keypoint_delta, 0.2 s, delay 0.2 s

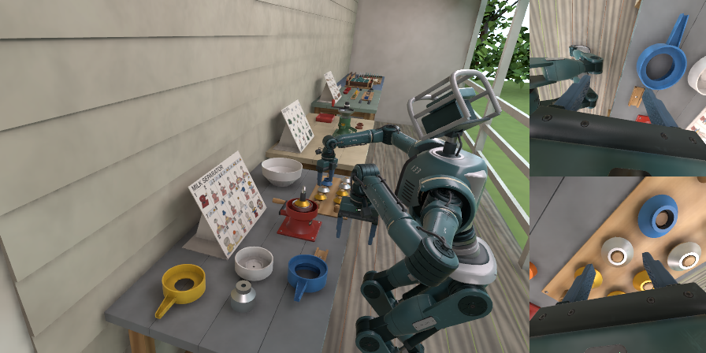R 338 705 1587, 0 100 0, 76 0 65, 77. L 299 576 886, 0 100 1, -95 -1 33, 85. Base. Camera 1497, 2 40 92, 100 -4 0

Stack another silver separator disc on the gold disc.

R497524502500501501501500501 L500500500 B500500500
